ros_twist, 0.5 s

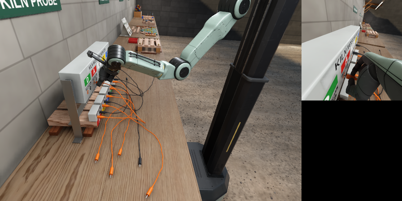R 738 158 216, 47 0 -88, -5 -100 -3, 0, tips 22 41 129, 25 67 131, 8 54 76, -13 51 67. Base. Camera 491 939 622, -3 -85 -53, -100 0 6

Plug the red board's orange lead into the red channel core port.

twist: {linear: {x: 0.004, y: -0.001, z: 0.001}, angular: {x: 0.00, y: 0.00, z: 0.00}}
gripper: {position: 0.000}
thumb: {thumb_x: 0.004, thumb_y: 0.021, thumb_z: -0.014}
index: {index_x: 0.004, index_y: -0.018, index_z: -0.014}
middle: {middle_x: 0.000, middle_y: 0.000, middle_z: 0.000}
ring: {ring_x: 0.000, ring_y: 0.000, ring_z: 0.000}
cmd_vel: {linear: {x: 0.000, y: 0.000}, angular: {z: 0.000}}
